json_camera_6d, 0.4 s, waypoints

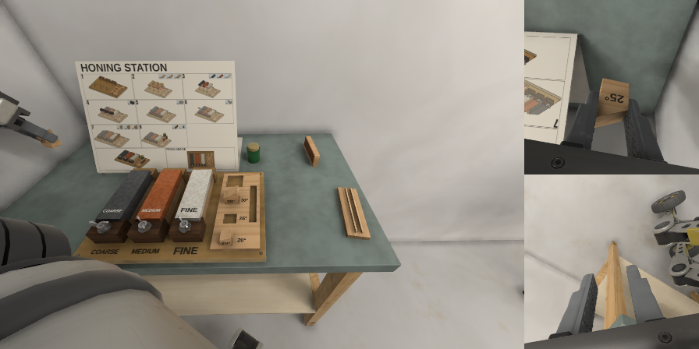R 399 179 188, 0 73 68, -69 49 -53, 32. L -555 -97 489, 10 33 94, -98 -14 15, 27. Base. Head 29 43. Camera 391, 0 -73 -68
{"right": {"position": [0.399, 0.179, 0.188], "rotation": [0.723, 0.471, -0.505, -0.690, 0.491, -0.531], "gripper": 0.032}, "left": {"position": [-0.555, -0.097, 0.489], "rotation": [-0.179, 0.933, -0.313, -0.979, -0.138, 0.151], "gripper": 0.027}, "base": [0.000, 0.000, 0.000], "head": [0.506, 0.750]}

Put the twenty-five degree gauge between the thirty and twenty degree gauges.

{"right": {"position": [0.398, 0.177, 0.190], "rotation": [0.729, 0.466, -0.501, -0.684, 0.495, -0.535], "gripper": 0.032}, "left": {"position": [-0.550, -0.100, 0.493], "rotation": [-0.190, 0.931, -0.312, -0.976, -0.146, 0.159], "gripper": 0.000}, "base": [0.000, 0.000, 0.017], "head": [0.506, 0.750]}
